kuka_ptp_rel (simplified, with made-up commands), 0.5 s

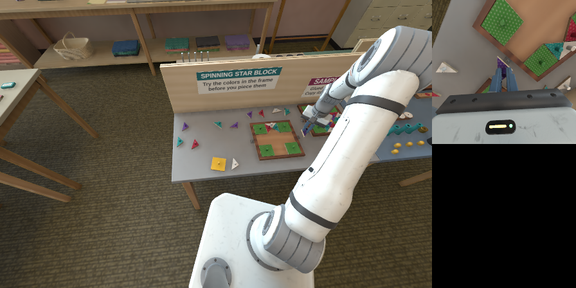R joints 15 41 100 -1 39 9, 593 -144 80, 0 -1 -100, 40 92 -1, 9. Torso joints 539. Base. Camera -9 168 736, 52 14 -84, 25 -97 0

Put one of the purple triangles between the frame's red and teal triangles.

PTP_REL {A1 -12.22, A2 -0.49, A3 3.05, A4 -0.73, A5 -2.27, A6 45.25}
GRIP(0.0)
